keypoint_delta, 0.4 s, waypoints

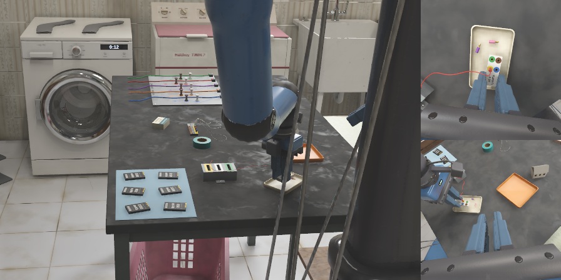R 393 489 1344, -65 69 31, 43 0 90, 14. L 210 632 1287, 8 99 8, 72 0 -69, 19. Base. Camera 1531, 2 39 92, 100 -4 0

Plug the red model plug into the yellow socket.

R500500500 L499518501486500512513500486 B500500500
